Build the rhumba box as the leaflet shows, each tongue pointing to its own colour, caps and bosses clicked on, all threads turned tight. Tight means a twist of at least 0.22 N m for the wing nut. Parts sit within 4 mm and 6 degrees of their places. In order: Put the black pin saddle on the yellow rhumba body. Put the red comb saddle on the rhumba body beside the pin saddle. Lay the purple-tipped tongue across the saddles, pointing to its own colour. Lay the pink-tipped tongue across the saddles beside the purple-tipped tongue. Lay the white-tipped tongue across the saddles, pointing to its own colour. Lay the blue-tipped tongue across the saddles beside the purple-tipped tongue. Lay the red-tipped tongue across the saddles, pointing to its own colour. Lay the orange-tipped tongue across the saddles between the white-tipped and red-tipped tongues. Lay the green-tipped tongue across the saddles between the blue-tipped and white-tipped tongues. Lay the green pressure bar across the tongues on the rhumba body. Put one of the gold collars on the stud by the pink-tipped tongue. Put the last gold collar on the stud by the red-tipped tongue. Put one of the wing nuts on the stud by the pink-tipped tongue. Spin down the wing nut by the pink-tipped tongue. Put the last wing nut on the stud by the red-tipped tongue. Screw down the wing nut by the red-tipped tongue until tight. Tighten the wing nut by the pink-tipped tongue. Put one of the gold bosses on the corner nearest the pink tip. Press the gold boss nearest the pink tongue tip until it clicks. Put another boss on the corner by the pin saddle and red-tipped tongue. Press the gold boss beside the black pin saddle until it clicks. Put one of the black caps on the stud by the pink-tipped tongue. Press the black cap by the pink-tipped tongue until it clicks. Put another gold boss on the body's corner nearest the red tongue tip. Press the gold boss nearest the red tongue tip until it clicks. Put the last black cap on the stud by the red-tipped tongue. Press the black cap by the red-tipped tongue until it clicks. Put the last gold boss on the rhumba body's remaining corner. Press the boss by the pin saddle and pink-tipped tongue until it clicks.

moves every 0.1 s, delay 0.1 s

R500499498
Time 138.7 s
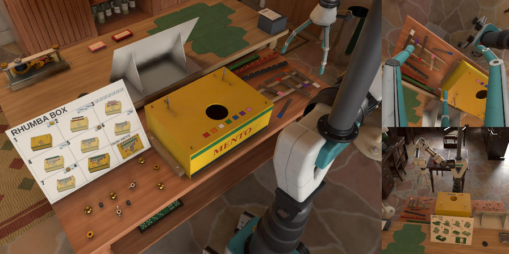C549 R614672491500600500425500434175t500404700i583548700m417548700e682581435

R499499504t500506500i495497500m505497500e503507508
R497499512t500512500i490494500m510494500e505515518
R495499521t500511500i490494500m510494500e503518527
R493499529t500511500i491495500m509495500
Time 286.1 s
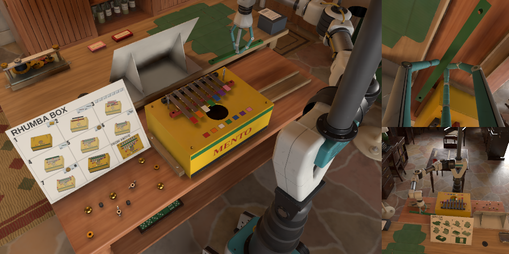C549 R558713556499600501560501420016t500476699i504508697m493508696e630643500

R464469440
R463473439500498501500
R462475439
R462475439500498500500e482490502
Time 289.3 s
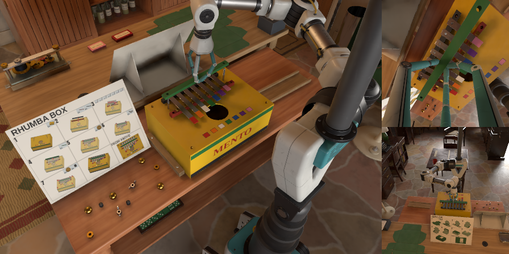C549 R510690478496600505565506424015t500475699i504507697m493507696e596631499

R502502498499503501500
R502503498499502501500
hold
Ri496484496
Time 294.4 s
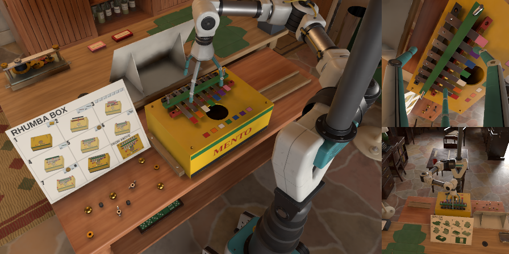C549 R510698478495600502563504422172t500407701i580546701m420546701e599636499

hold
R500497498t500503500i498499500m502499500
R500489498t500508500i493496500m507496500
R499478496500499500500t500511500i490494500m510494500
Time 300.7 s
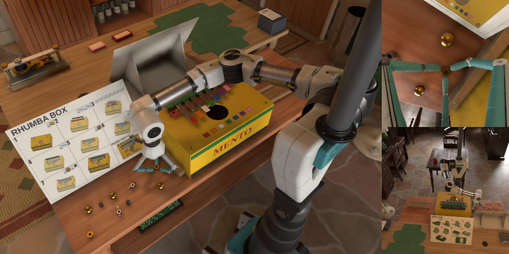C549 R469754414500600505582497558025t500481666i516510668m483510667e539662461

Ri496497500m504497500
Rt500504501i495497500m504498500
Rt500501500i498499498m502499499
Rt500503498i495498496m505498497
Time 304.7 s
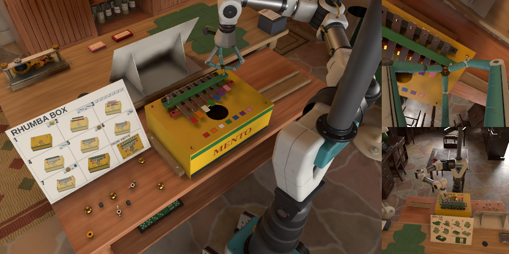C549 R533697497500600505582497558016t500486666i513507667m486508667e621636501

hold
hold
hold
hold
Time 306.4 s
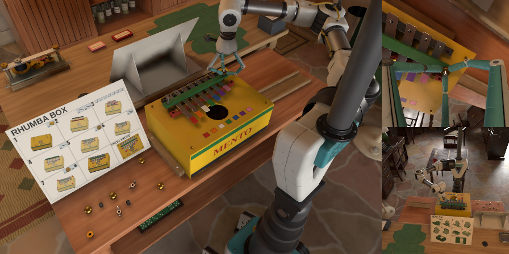C549 R536707501501600505582496558016t500486666i512507667m486508667e624640501

hold
hold
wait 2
Rt500502499i496498498m505498498
Rt500499500i499500500m501500500
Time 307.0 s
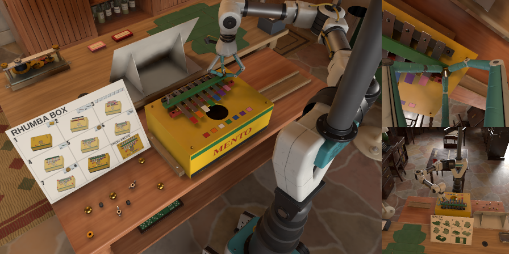C549 R536709501501600505582496558016t500486665i512507667m486508667e624641501

Ri501500500m499500500
Rt500498500i501501500m498501500
Rt500498500i502501500m498501500
Rt500497500i502501500m498501500
Rt500492501i507504500m494503500
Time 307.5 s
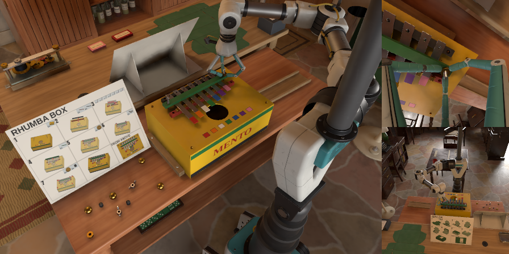C549 R536709501501600505582496558020t500484665i514508667m484509667e624641501

Rt500491502i508504500m494504501
Rt500491503i505503500
Rt500493503i501500500m500500501
R499496499t500494504i499499500
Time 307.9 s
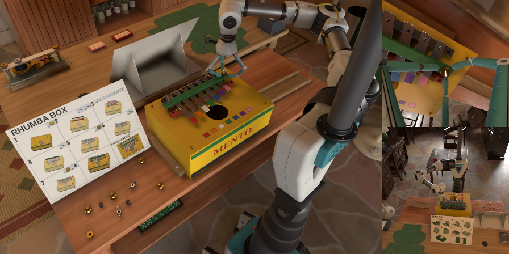C549 R536709501501600505582496558035t500477665i522512667m479512667e624641501

R499489499m501499500
R499479499
R499468498t500499501
R500462498t500504499
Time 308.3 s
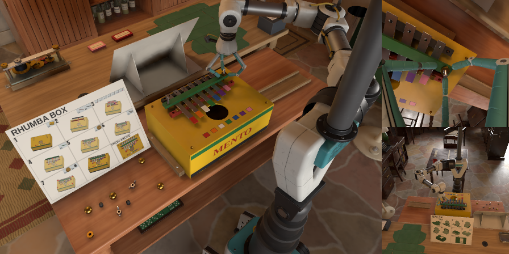C549 R536708501501600504582496558037t500472669i521512667m479512668e624640501

R500462498
R500467499t500503499
R500475499
R500483498t500501499
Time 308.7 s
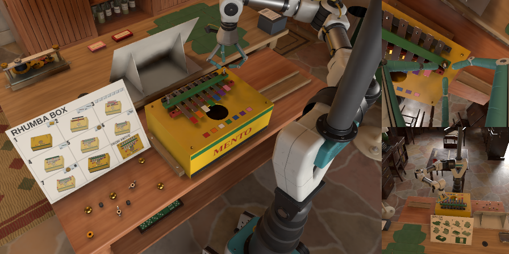C549 R536697501501600505582496558035t500475668i521512667m479512668e623636501

hold
R500495498
hold
hold
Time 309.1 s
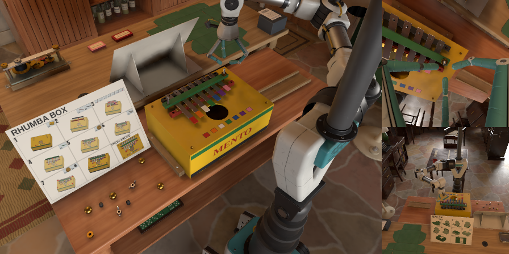C549 R536692501501600505582496558034t500477667i521512667m479512668e623635500

hold
hold
B500505500
B500514500
B500526500
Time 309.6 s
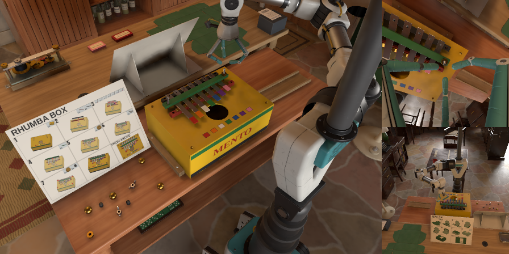C549 R536692501501600505582496558034t500477667i521512667m479512668e622635500

B499537500
B499546500
B499553500
B499559500
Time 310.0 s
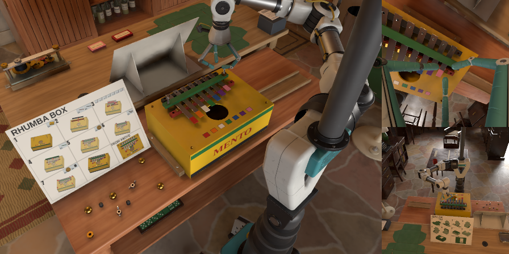C549 R526692492501600504582496558034t500477667i521512667m479512668e610634491

B499564499
B499568499
B499570500
B499570500
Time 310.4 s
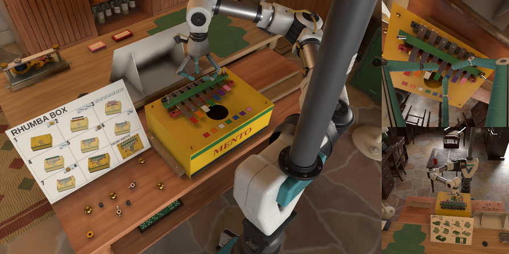C549 R506692473501600505582496558034t500477667i521512667m479512668e591634473

B499568500
B499565500
B499560500
B499554500
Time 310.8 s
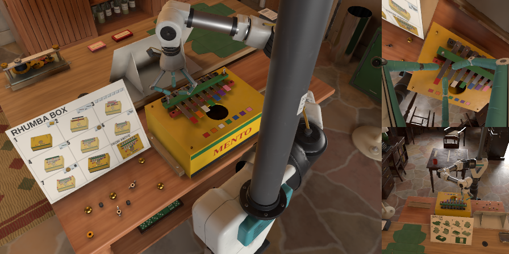C549 R484692454502600505582496558034t500477667i521512667m479512668e571635453

B499547500
B499538500
B499528500
B500518500
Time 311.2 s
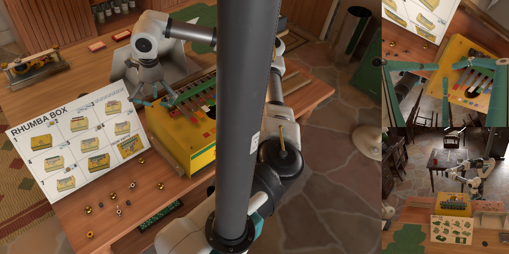C549 R470692440502600505582496558034t500477667i521512667m479512668e557635439

hold
hold
hold
hold
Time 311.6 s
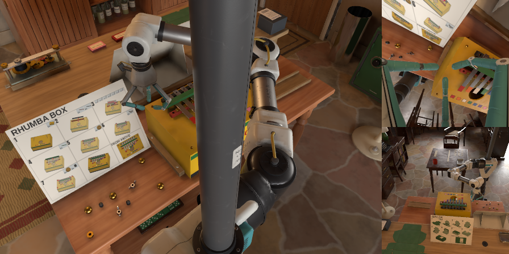C549 R466692437502600505582496558034t500477667i521512667m479512668e554635436

hold
hold
hold
hold
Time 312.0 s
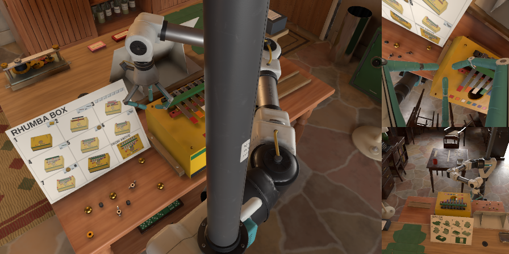C549 R467692438501600504582496558034t500477667i521512667m479512668e553635436

hold
hold
R498492494
R495488488
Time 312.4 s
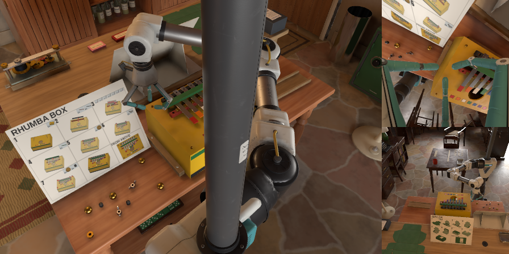C549 R467692437501600505582496558034t500477667i521512667m479512668e553635436

R487495475
R480509462
R474524451499500500500
R471532445
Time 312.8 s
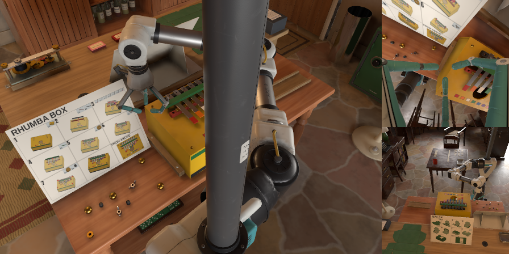C549 R463692430501600505582496558034t500477667i521512667m479512668e549634437

R470535442
R470536440
R469536440499500501500e459515497
R469536439e457515495
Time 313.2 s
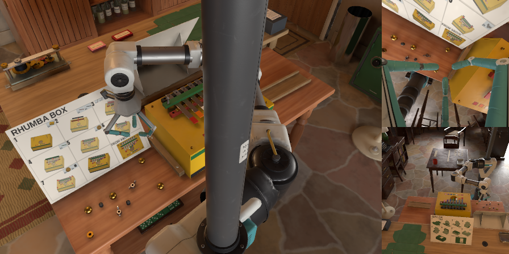C549 R455701415502600504582496558034t500477667i521512667m479512668e538638437

R469536440498500501500
R469536439
R470536440
R469536440
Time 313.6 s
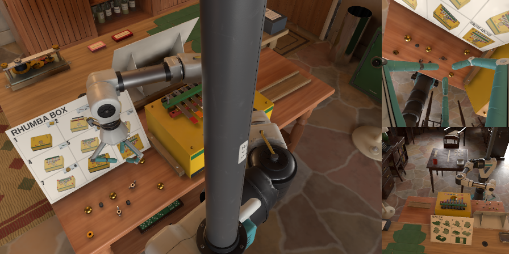C549 R445713396501600503582497558034t500477667i521512667m479512668e523643434

R469536440499500501500
R469536440
R470536440
R469536440499500501500
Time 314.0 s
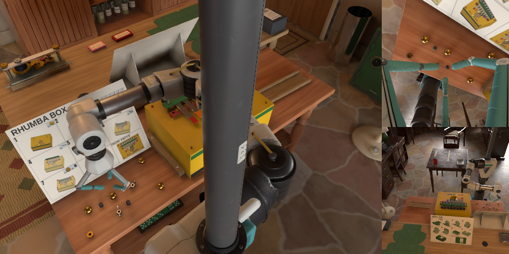C549 R434726375501600502582498557034t500477667i521512667m479512668e506650428

R470536440
R470535441499500501500
R473533446
R477529455499500501500
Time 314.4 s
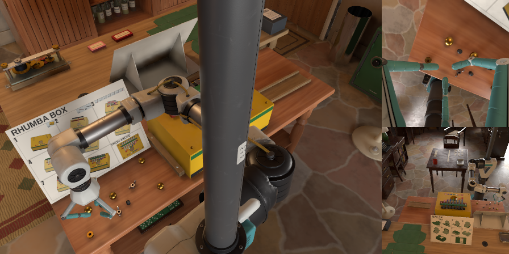C549 R426736359501600501582499558034t500477667i521512667m479512668e490657418

R484524469
R491520482
R497513491
hold
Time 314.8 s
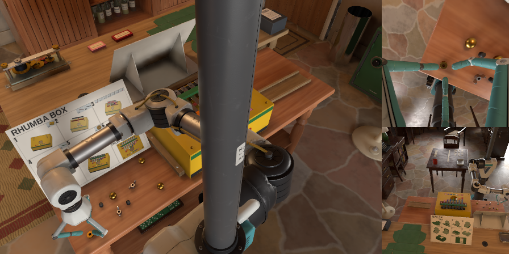C549 R419745348500600500582500557034t500477667i521512667m479512668e482663410

hold
hold
hold
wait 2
R499506498
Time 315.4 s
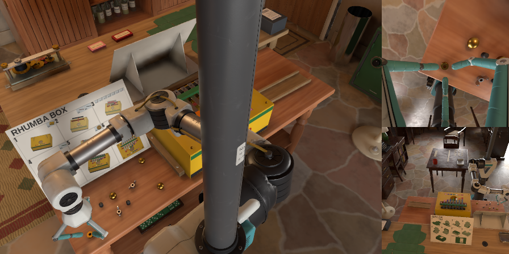C549 R419747347500600500582500558034t500477667i521512667m479512668e481664410

R499513498
R499518498
R500519498
R500516498
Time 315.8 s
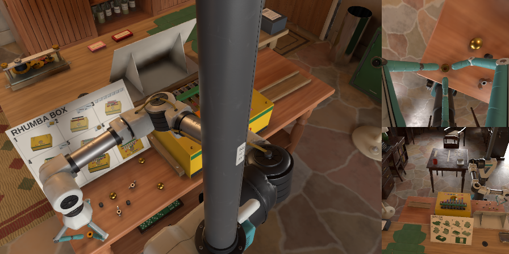C549 R419750347500600500582500558034t500477667i521512667m479512668e481666409

R500513498
hold
hold
hold
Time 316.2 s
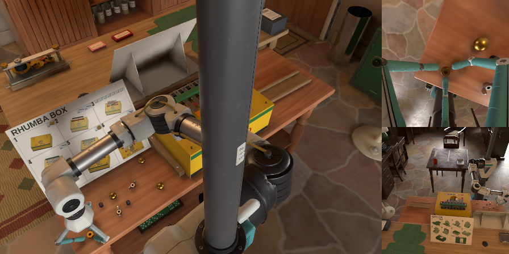C549 R419754347500600500582500558034t500477667i521512667m480512667e481668409

Rt500502501i498499500m502499500
Rt500504501i496498500m504498500
R501501500i496498500m504498500
Rt500504501i496498500m504498500
Rt500504501i496498500m504498500
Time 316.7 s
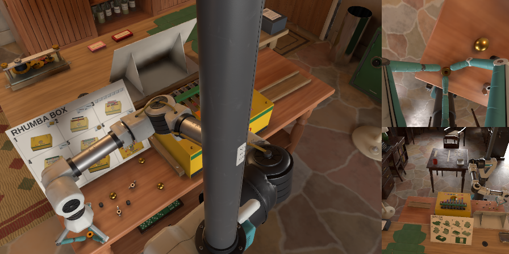C549 R419754346500600500582501558026t500481667i517510667m483510667e481668409

Rt500504501i496498500m504498500
Rt500504501i496498500m504498500
Rt500499501i499500500m501500500
Rt500501499i497498498m503498498
Rt500504497i493496496m507496496
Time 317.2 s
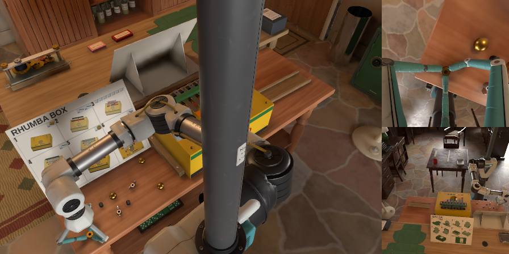C549 R419754346500600500582500558018t500485667i514508668m486508668e481668409

Rt500507497i491495495m509495495
Rt500506497
Ri492496496
Rt500505498
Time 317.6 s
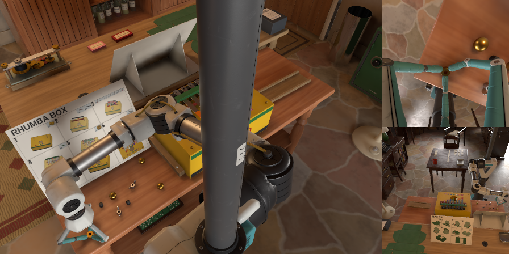C549 R419754347500600500582500558016t500486666i514507667m487507667e481668409

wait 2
R502491502
R504481506
R511472519
R519468533
R526468547
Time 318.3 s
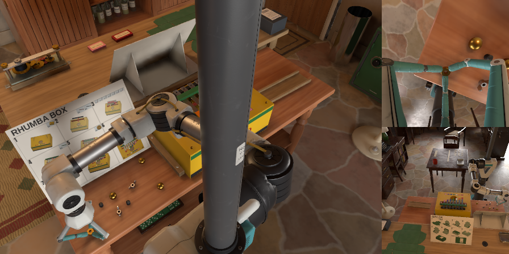C549 R420752348500600500582500558016t500486666i514507667m487507667e483666411

R531467555
R533467558
R534467559
R534467560
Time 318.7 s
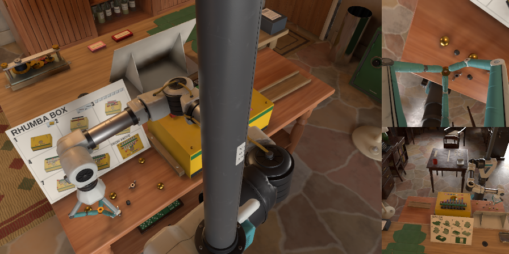C549 R429741365499600500582501558016t500486666i514507667m487507667e496659422

R534467560e558476527
R534467560
R534467559
R534467559
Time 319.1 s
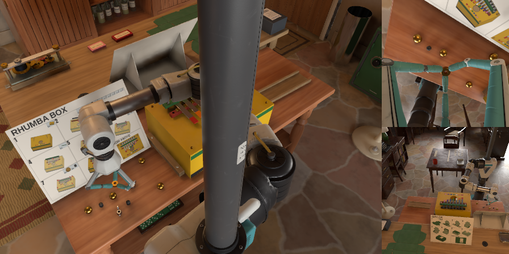C549 R439731384499600500582501557016t500486666i514507667m487507667e514652432

R534467560
R534467560i491497496m509497496
R534467560
R534467559
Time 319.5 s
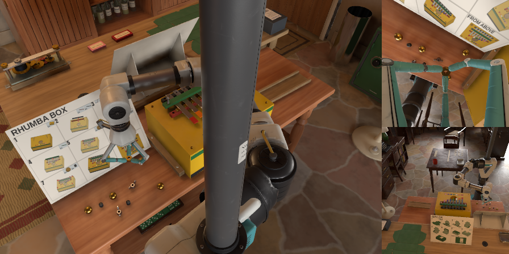C549 R450721403499600500582501558016t500486666i514507667m487507667e533647436

R534467560
R534467560
R534467560
R534466560e538487497
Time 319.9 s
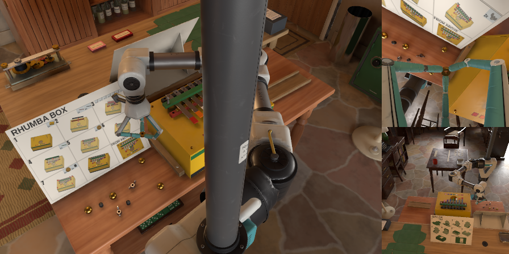C549 R460711422500600500582501558016t500487666i513508667m487508667e548643437

R534467559e533487496
R534466559e530487495
R533469557
R530480551
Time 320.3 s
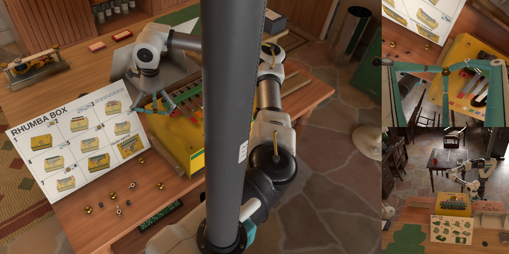C549 R471701442500600500582501558016t500487666i513508667m487508667e559639436

R524494542
R516506527
R508511514
R503509504
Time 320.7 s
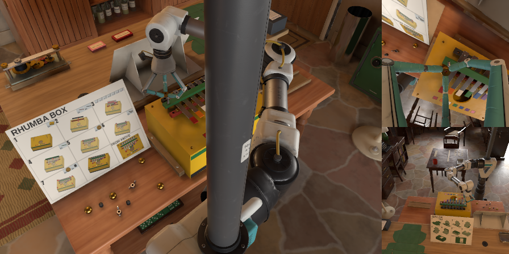C549 R479697455500600499582501558016t500487666i513508667m487508667e565638435

hold
hold
R500500498
hold
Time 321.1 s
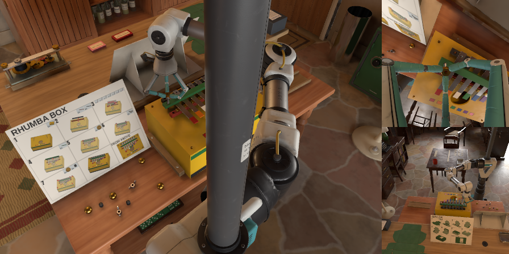C549 R480700458500600500582500558016t500487666i513508667m487508667e565638435

hold
hold
R500501498t500503499i490496495m509496495
R499505498
R499509498
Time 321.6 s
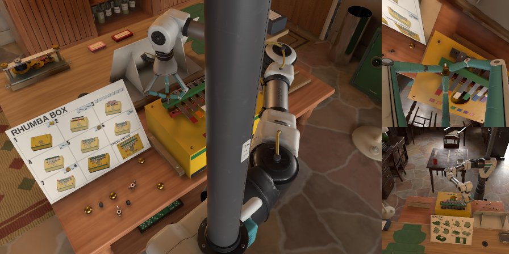C549 R480700458500600500582500558016t500487666i513508667m487508667e565639435

R499513498
R500516498
R500517498
R500516499
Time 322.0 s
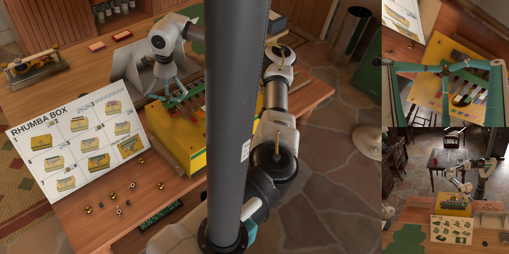C549 R480704457500600500582500558017t500486666i513508667m487508667e566640435

R500514499
hold
hold
hold
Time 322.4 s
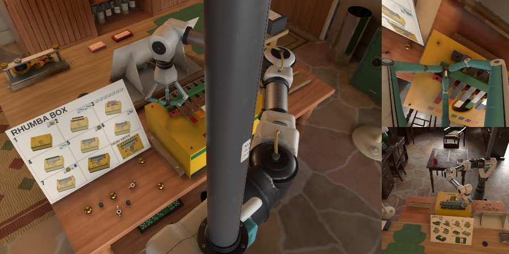C549 R480709458500600500582500558017t500486666i513508667m487508667e566642435

hold
hold
Rt500502499i495498498m505498498
Rt500500501i499500500m501500500
Rt500499500i501500500m499500500
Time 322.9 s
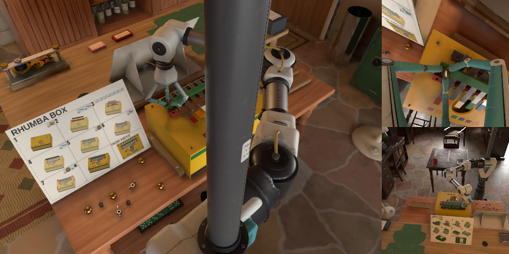C549 R480709457500600500582500558017t500486666i513508667m487508667e566642435

Rt500498500i501501500m499501500
Rt500497500i502501500m498501500
Rt500497500i502501500m498501500
Rt500492501i506504500m494504500
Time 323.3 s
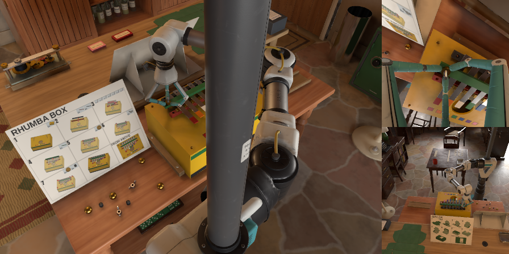C549 R480709457500600500582500558021t500484666i515509667m485509667e566642435

Rt500491501m495503500
Rt500492501i503502500
Rt500499500
R500495498t500502500
